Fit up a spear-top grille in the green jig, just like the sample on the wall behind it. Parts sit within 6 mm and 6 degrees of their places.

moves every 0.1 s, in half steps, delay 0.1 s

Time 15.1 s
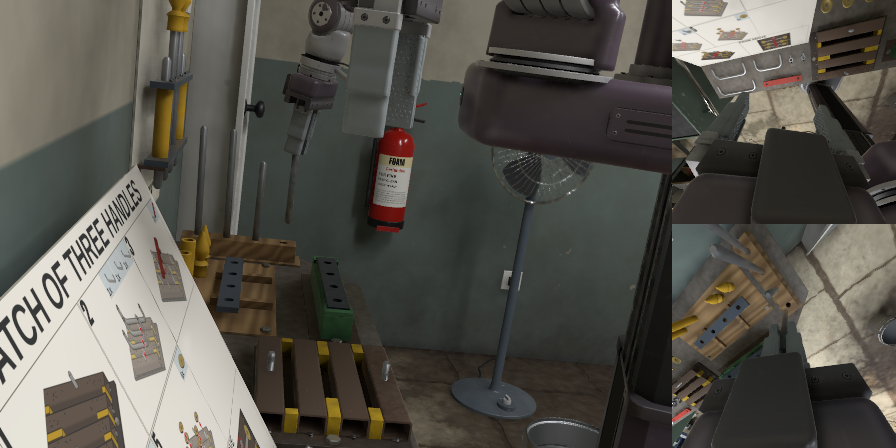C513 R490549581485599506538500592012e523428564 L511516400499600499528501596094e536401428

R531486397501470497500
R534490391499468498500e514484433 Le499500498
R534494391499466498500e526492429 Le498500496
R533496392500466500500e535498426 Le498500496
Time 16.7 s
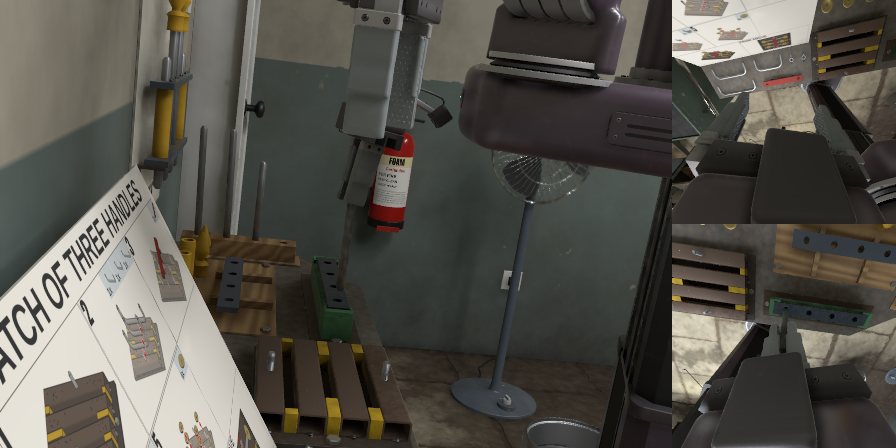C513 R512552507485599493461501592012e540430519 L511516400499600499528501596094e536400428

hold
hold
hold
hold
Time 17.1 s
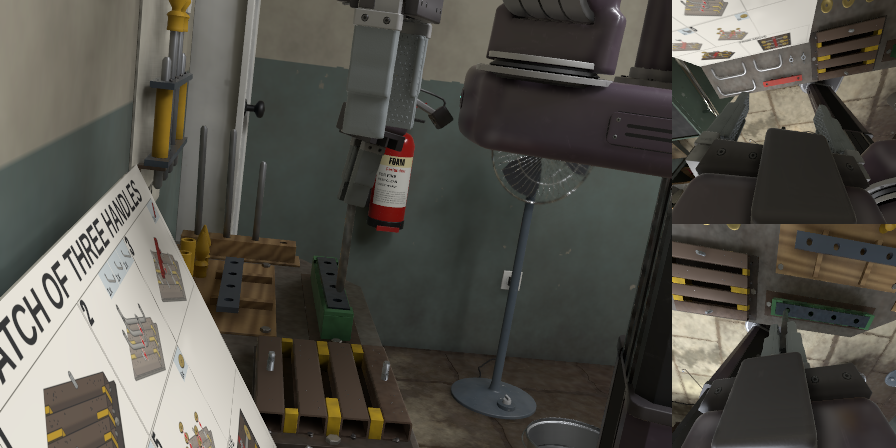C513 R512552506484598492460501592012e542430520 L511516400499600500528501596094e536400428

hold
R500504504502500499500 Le490492490
R500512509
R499518507
R500520504
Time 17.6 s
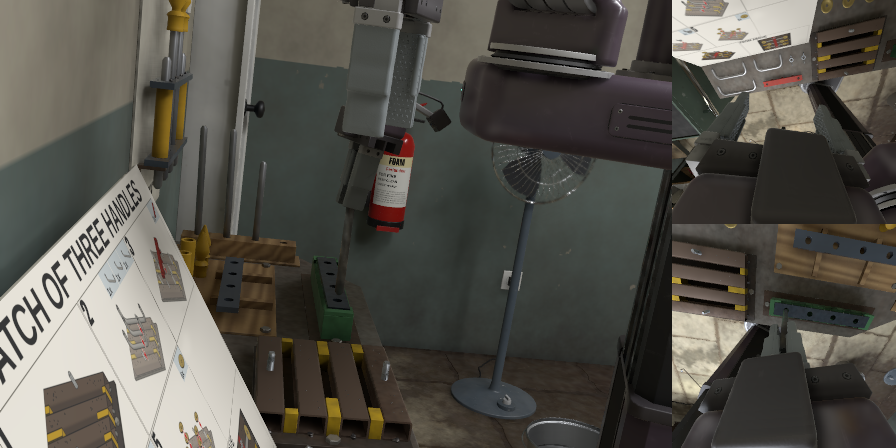C513 R511554507485599493460500592012e540431519 L511516400499600500528501596094e535399427

R502522504
R502524504
R501528502
R501532502
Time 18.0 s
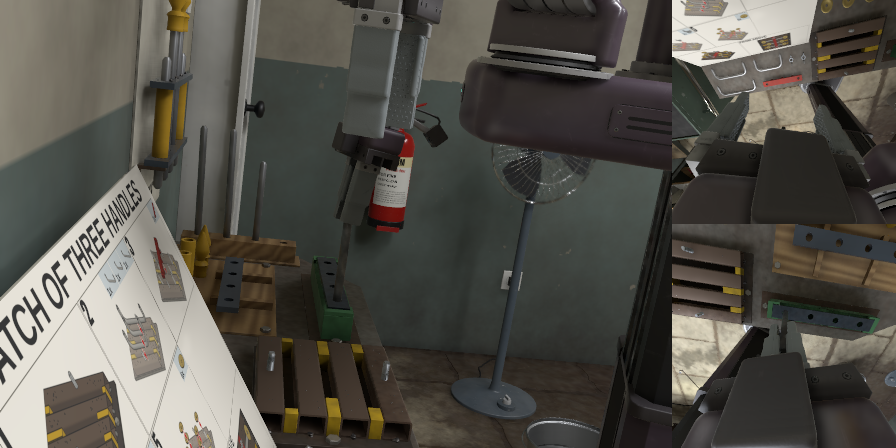C513 R511561507485599493460500592012e540438519 L511516400499600500528501596094e535399427

R503530501
R503524501
R501516502501500502500
R501506502
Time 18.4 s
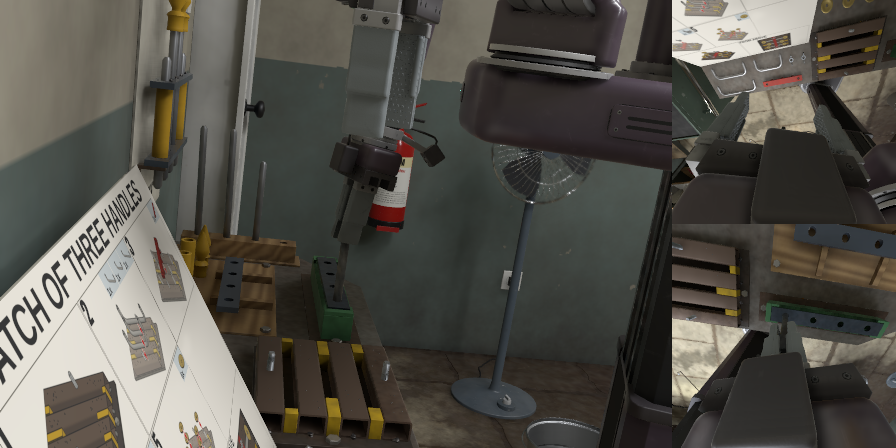C513 R511566507485599493460500592012e540443519 L511516400499600500528501596094e535399427

R501502502500500500500
hold
hold
hold
R501500502
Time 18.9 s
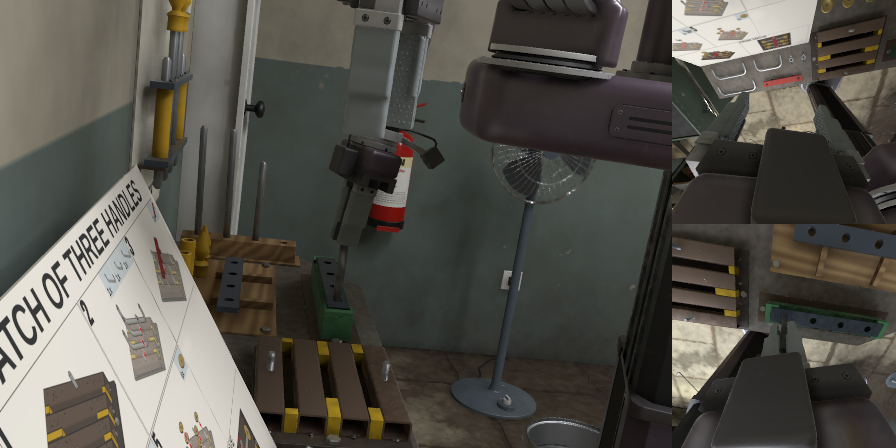C513 R511566507485599493460500592012e539444519 L511516400499600500528501596094e535399427

hold
R501498502
R501500502500500500515
hold
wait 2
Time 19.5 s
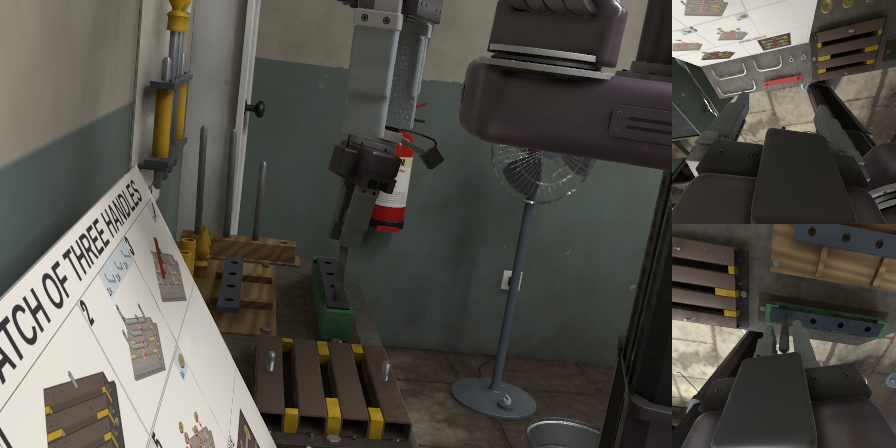C513 R511567507485599493460500592027e539444518 L511516400499600500528501596094e535399427

R501496502
R502484504
R501468502
R501444502
R500424504
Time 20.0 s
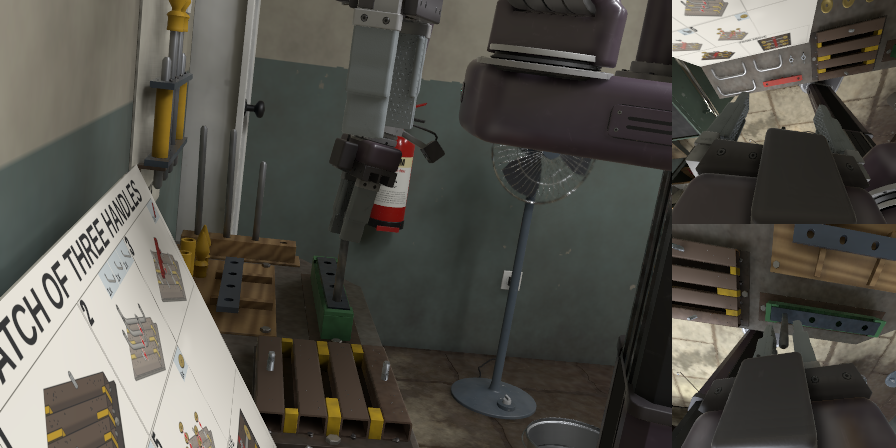C513 R511563507485599493460500592027e539440519 L511516400499600500528501596094e535399427

R495424512500504500500
R490438524502508499505
R479462550502516499500
R468484576501522497500
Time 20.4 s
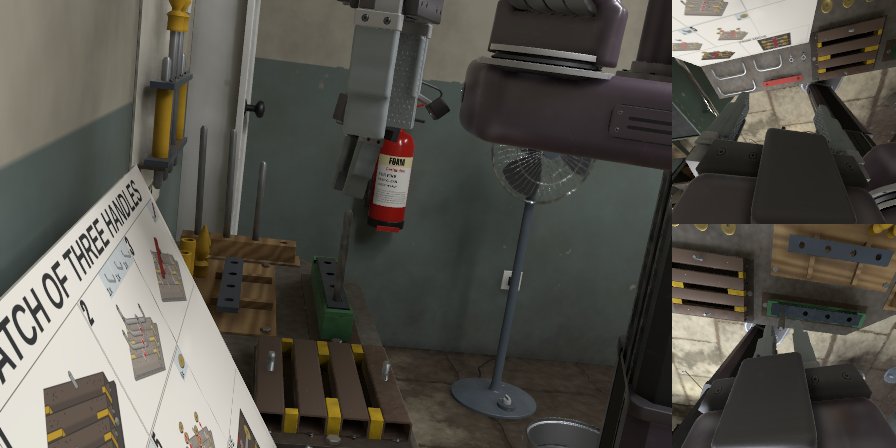C513 R510548509484599494462500593027e538425520 L511516400499600500528501596094e535399427

R460496594502528499500
R456500605504532498500
R456504608504532498500
R457506607503532501500
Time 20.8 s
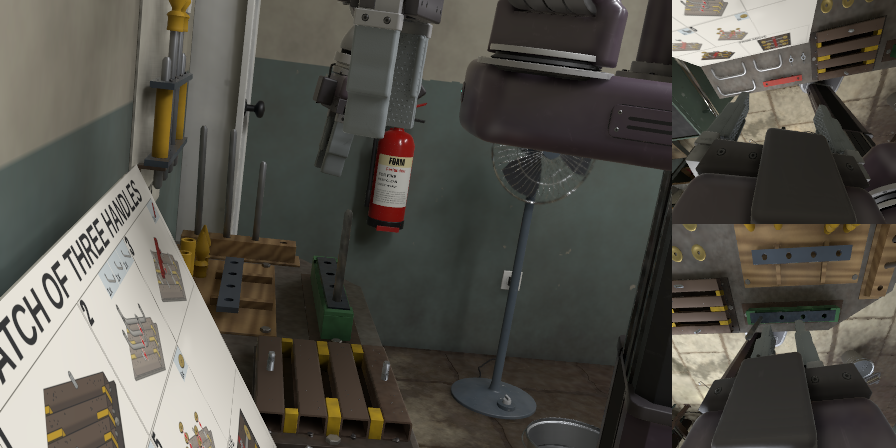C513 R502546527485599498481499598032e531423530 L511516400499600500528501596094e535399427

R460506599503530501500
R466506589503528501500e449504557 Le501500502
R469508582501526502500e452506555 Le502500504
R473508573501522502500
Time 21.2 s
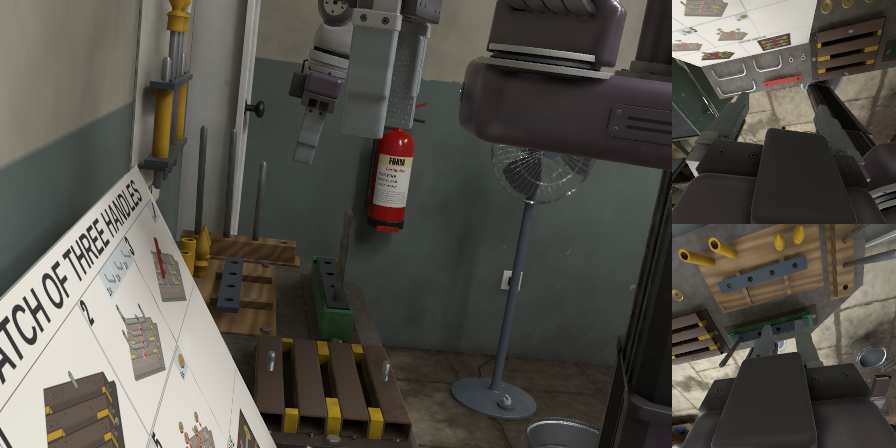C513 R493546546485599501502499600032e521423543 L511516400499600500528501596094e535399427

R476508565501520502500
R477510567501522502500
R470512580501526502500
R463516592501528502500
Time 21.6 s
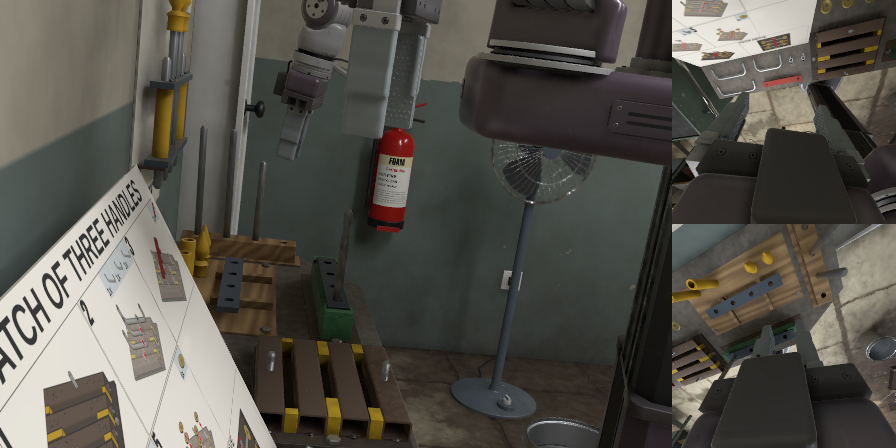C513 R486548561485599503517500598032e517426553 L511516400499600500528501596094e535399427

R462520593501530502500
R468520583501526502500
R477514562501520502500
R485508540501512502500
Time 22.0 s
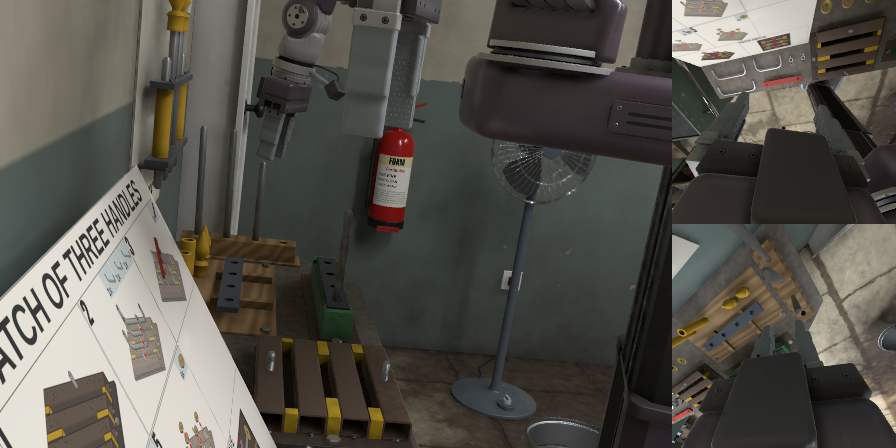C513 R479552579486599506537500593032e515433563 L511516400499600500528501596094e535399427

R493504520501508502500
R498502508
hold
hold
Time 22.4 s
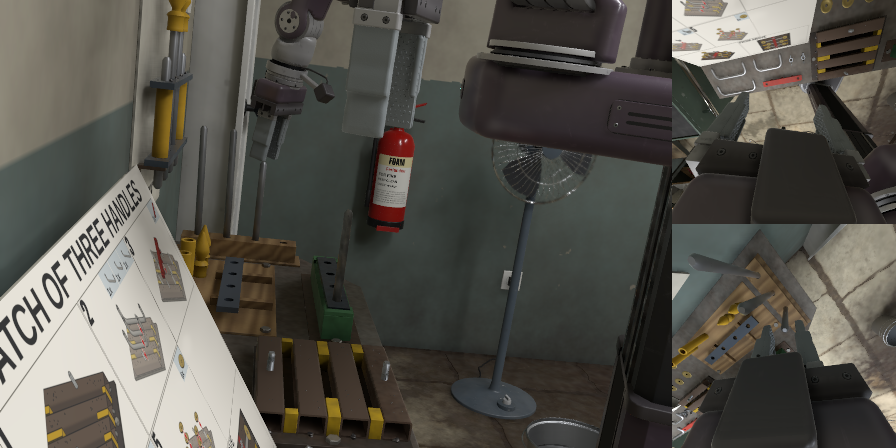C513 R476553585485599507543500590032e514436566 L511516400499600499528501596094e535399427

hold
hold
R503498501
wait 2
R503510501
R504522500
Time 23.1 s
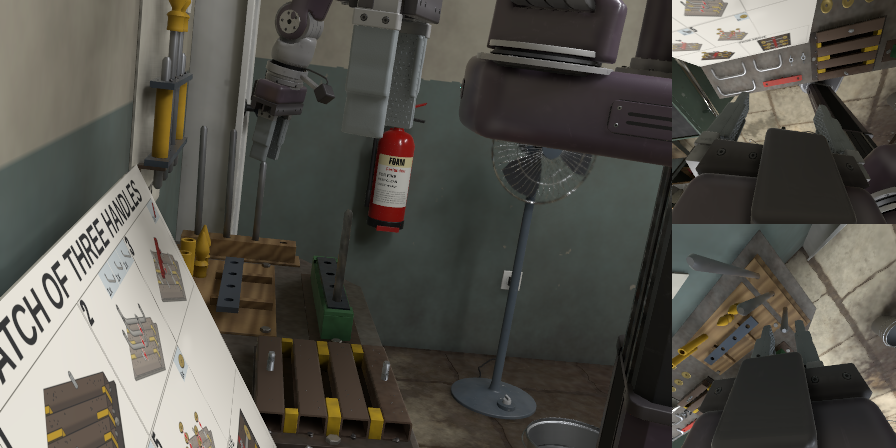C513 R476554585485599507543500590032e514436566 L511516400499600499528501596094e535399427

R502536499
R498542501
R498540501
R499530503
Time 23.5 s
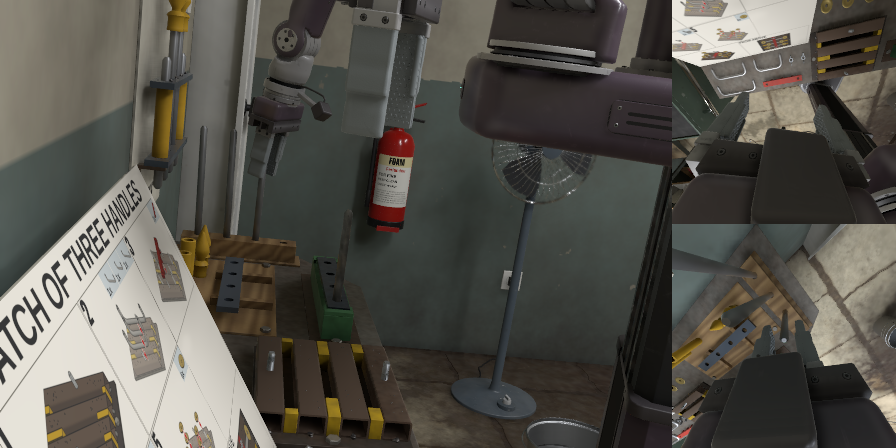C513 R476562585486599507543500590032e512442567 L511516400499600499528501596094e535399427

R503516501
R503506501
hold
hold
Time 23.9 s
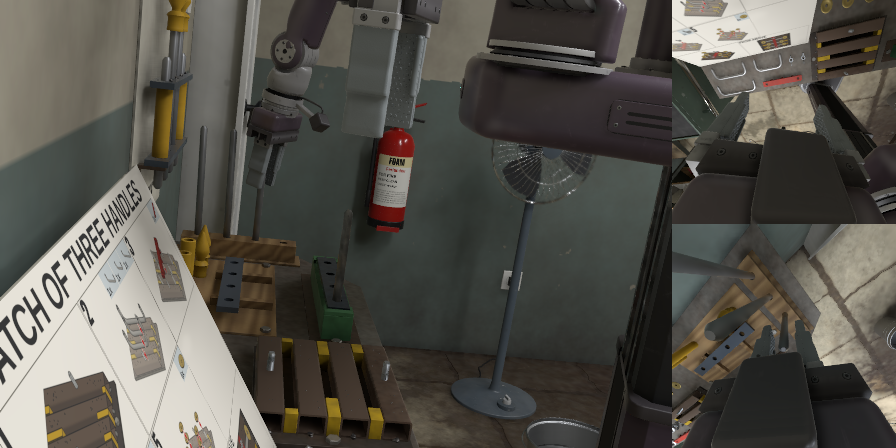C513 R476565585485599507543500590032e510446568 L511516400499600499528501596094e535399427

R502498499501500502469
hold
hold
hold
